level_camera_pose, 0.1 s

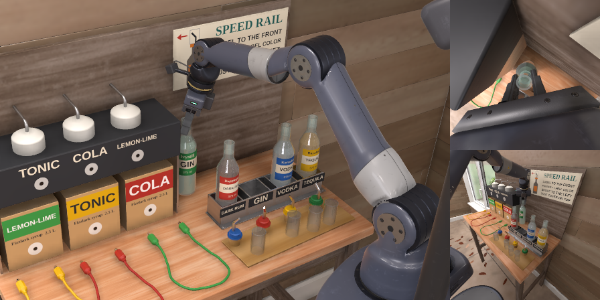R -60 906 1543, -25 97 4, 12 -1 99, 27. Base. Camera 1125, 2 53 85, 100 -5 0
R485727636475597504512499599027 B500500500

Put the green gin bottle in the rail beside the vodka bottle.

R488717635474597503508499600000
